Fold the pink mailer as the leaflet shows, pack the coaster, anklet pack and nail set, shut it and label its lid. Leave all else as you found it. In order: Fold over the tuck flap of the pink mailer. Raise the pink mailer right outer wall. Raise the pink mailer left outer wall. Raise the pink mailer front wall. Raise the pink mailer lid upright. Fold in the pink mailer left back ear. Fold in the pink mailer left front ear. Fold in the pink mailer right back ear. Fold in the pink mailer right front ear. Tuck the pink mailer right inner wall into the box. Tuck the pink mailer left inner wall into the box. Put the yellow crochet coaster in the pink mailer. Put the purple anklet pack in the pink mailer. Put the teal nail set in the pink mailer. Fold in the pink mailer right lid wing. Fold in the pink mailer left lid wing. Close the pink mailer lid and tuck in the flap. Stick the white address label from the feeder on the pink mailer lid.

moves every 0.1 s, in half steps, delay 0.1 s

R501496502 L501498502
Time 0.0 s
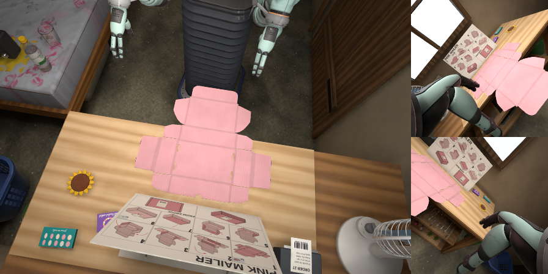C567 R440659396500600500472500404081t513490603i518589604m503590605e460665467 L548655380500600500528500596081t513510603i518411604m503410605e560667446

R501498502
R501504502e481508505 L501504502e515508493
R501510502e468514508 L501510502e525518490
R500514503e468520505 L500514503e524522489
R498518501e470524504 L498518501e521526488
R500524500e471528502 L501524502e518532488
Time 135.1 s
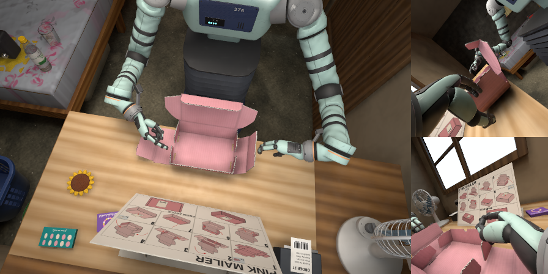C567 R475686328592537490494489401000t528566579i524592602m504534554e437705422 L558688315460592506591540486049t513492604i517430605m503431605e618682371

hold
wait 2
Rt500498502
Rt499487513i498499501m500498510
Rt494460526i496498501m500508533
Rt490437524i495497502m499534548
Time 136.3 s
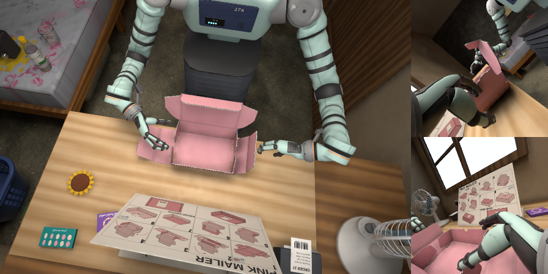C567 R475686328592537491494489401081t514493604i518587605m503586606e437705422 L558688315460592506591540486049t513492604i517430605m503431605e618682371

hold
R510508500500500490500t500508501i500497500m500495500
R522518498498498478500t500511501i500492500m500489500
R526520497498498476500t500512501i500491500m500488500
R522516498499498480500t500510500m500489500
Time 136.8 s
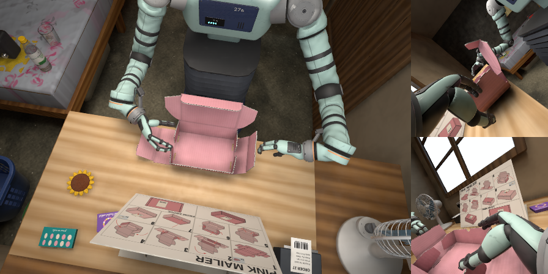C567 R478689328596528491494489401070t513498605i517580607m503582605e441706423 L558688315460592506591540486049t513492604i517430605m503431605e618682371

R513508500t499505500m500495500
Rt499504500i500497500m500495500
R500496503499500498500t500502500i500501500m500499500
Rt500506500i500498500m500499500
Rt500501500i501500500m500499500
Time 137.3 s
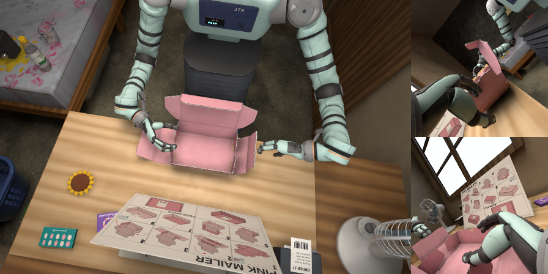C567 R480690328598521492494489401054t513507605i517575606m503574605e445708424 L559688315460592506591540486049t513492604i517430605m503431605e618682371

Rt500501500
Rt500498500i500498500
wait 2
R503506500
R506514501
R504514502500502500500
R500512503
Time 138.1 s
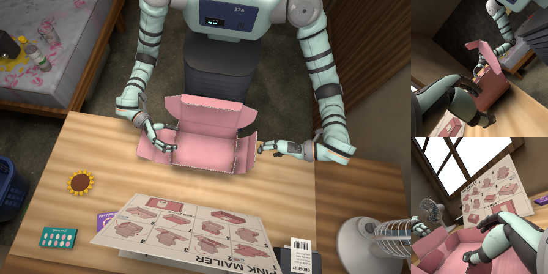C567 R481692327598520492494489401054t513506605i517573606m504573605e446708424 L559688315460592506591540486049t513492604i517430605m503431605e618682371

hold
Rt496498500
Rt495497500
Rt494496500
Rt493496499 L497496502501500502500
